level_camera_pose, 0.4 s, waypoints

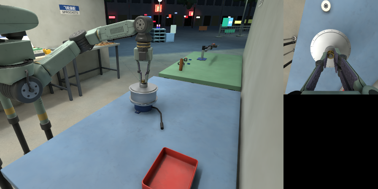R 9 260 745, 0 100 0, 99 0 -14, 18. Base. Camera 1234, 0 43 90, 100 0 0
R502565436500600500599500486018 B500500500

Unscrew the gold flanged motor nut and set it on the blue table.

R502565436500600499573501569000
